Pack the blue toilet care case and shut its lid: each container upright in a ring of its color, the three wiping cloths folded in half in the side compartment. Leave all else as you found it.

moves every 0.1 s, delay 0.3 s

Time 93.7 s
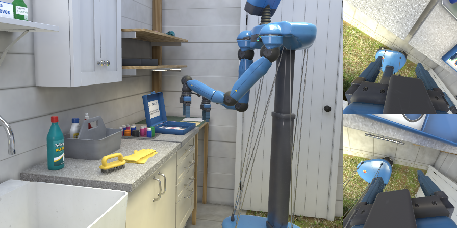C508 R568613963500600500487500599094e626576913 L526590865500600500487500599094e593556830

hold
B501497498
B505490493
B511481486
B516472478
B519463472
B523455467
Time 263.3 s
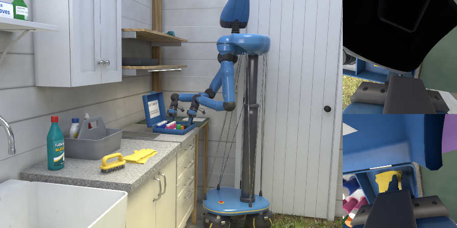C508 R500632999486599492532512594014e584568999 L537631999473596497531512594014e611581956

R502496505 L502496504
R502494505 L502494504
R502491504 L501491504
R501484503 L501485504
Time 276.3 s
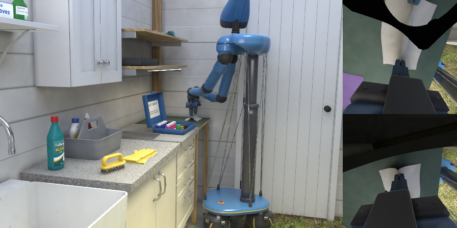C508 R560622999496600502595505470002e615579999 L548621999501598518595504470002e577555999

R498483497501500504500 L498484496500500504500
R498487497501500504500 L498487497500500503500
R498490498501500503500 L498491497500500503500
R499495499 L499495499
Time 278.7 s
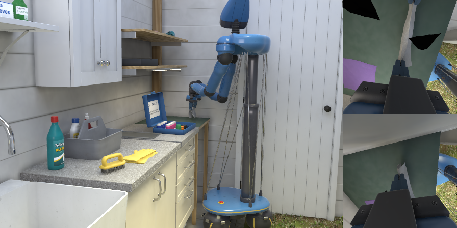C508 R558610999487599504595514471002e616579999 L546610999492598520594514470002e580559999

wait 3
R496498493500497501500 L500500491501497501500
R490497485501494502500 L499500482501494501500
R487497478501492502500 L499499475501491501500
R484497474501489502500 L499498471501489502500
R482497471502487502500 L499498469501487502500
R481497470502486502500 L498498468501486502500
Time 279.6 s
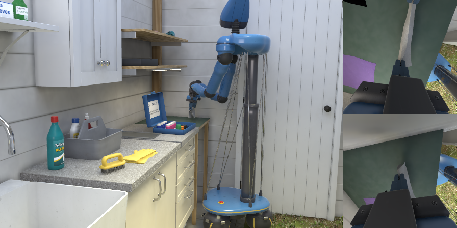C508 R555610999485599504596515477002e616580999 L546610999490597520596515476002e582564999

R480498468501486503500 L499498467501486502500
R480498467501486503500 L499498467501486503500
R481497467501485503500 L500498468500486503500
R481497466500485503500 L500498469500485502500
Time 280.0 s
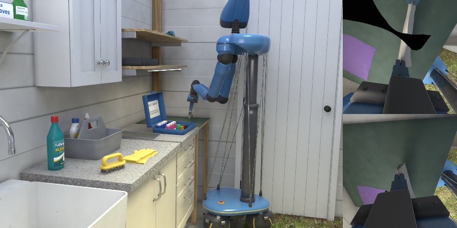C508 R546608999482598504598518496002e616580999 L545609999483596520598518496002e585572999

R481497465500486503500 L500498469500485502500
R481497465501486503500 L500498469500486503500
R482497464500485503500 L500498469500486503500
R482497463500485503500 L500498470500485503500
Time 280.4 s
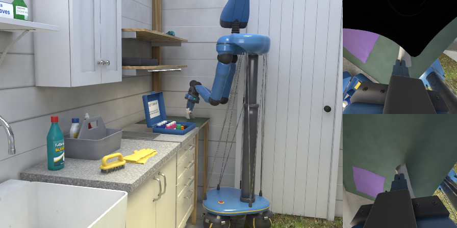C508 R536607999477597500595523521002e616580999 L544607999474595516595522521002e590577993

R482497462500485503500 L501498471500485503500
R482497462499485503500 L501498472499485502500
R482497462499484503500 L501497473499484502500
R483497462499484503500 L500497473499484503500
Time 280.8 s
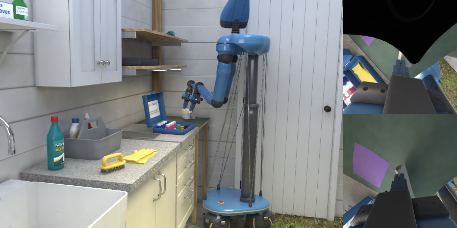C508 R529606999474596496588526539002e614580999 L544607999468594511588526539002e593579984

R483497461499484503500 L500498473499484503500
R483497460499484503500 L499498474499485503500
R484498459499485503500 L499498473499485503500
R485498459498486503500 L498498473498486502500
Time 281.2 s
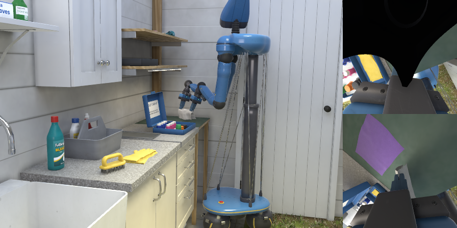C508 R521605999472595489575529559002e610579999 L544605999462593502575529559002e596581978

R486498459498487503500 L496499472498487502500
R487498459498489502500 L496499472498488502500
R488499459498490502500 L495499470498490502500
R488499459499491502500 L494499469499491501500
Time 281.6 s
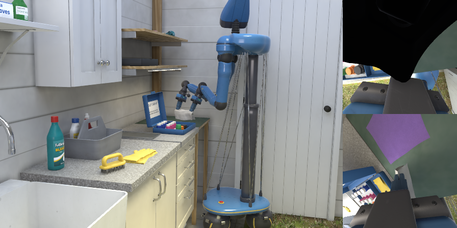C508 R513604999471594480559533574002e604578999 L543605999460591492559533573002e598581973

R488499458499492502500 L493500468499491501500
R488499458498492502500 L493500467498492501500
R488500458498492501500 L492500467498493501500
R488500458498493501500 L492501466498493501500
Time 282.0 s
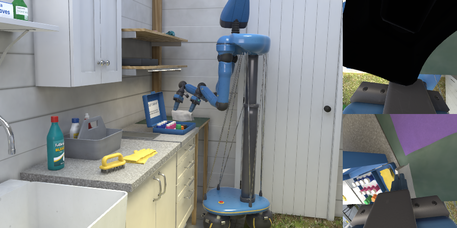C508 R507604999472593475546536581002e598576999 L540604999460590484547535581002e601582967

R488499458499494502500 L492500465498493501500
R488500458499494502500 L491500465498494501500
R489500460499495501500 L491501466498495501500
R490500463498496501500 L492501468499496501500
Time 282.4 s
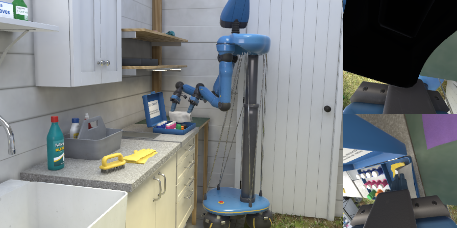C508 R502604999474592470536539585002e591572999 L536605999461589477537538585002e605582961

R492500470 L493500473499497501500
R494500477499498501500 L495500479499498501500
R497500487 L497500489
R499500497500500500500
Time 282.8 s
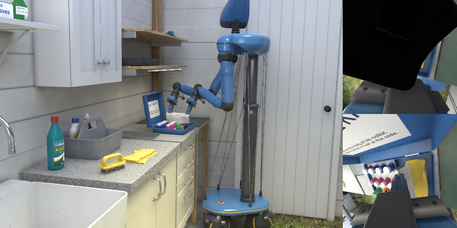C508 R496605999475591466530541586002e584568999 L532605993462588473531540587002e610581958

hold
hold
hold
hold
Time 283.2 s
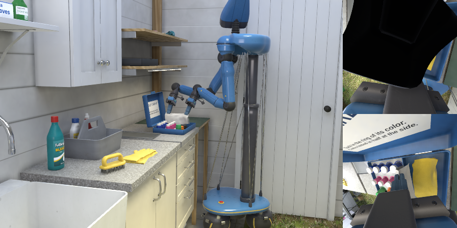C508 R495605999475590466529541587002e583566999 L531605989461588472529540587002e611581957

hold
hold
hold
hold
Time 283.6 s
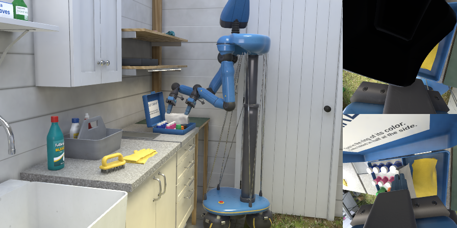C508 R495605999475591466529541587002e583566999 L531605989461588472529540587002e611581957

hold
hold
hold
hold
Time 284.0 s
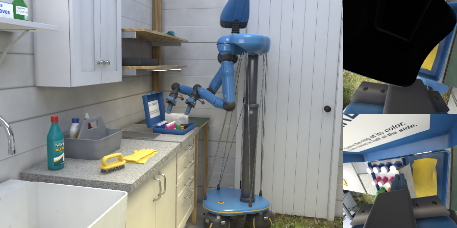C508 R495605999475590466529541587002e583566999 L531605989461588472529540587002e611581957

hold
hold
hold
hold
